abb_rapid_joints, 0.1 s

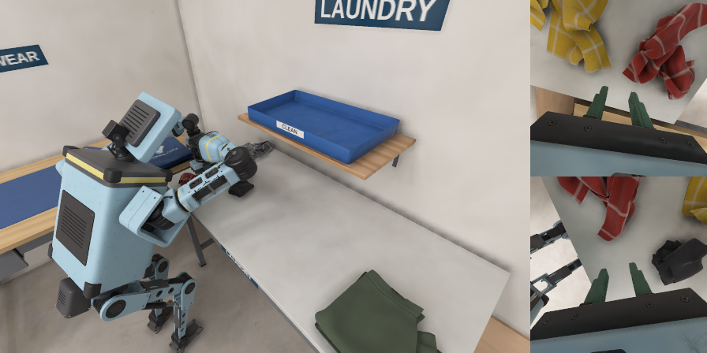R joints 148 36 -102 122 -70 80 9, 409 -117 115, 0 4 -100, 96 -29 -1, 38. L joints 126 23 -81 86 91 -97 -38, 566 85 107, 4 -5 -100, -98 19 -5, 38. Torso joints 322. Base. Camera -232 -961 860, 64 49 -59, 57 -82 -6
T_ROB_R: MoveAbsJ [148.2,36.2,-101.7,121.6,-70.2,80.5,9.1], vmax, fine, tool0;
T_ROB_R: g_MoveTo 37.6;
T_ROB_L: MoveAbsJ [125.8,22.6,-80.6,85.8,91.3,-97.0,-37.7], vmax, fine, tool0;
T_ROB_L: g_MoveTo 37.6;
Set_torso [321.7];
Set_base [0.0,0.0,0.0];

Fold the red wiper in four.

T_ROB_R: MoveAbsJ [148.3,34.5,-102.5,122.2,-70.7,77.8,19.5], vmax, fine, tool0;
T_ROB_L: MoveAbsJ [125.0,22.5,-80.6,86.1,91.4,-96.6,-38.6], vmax, fine, tool0;
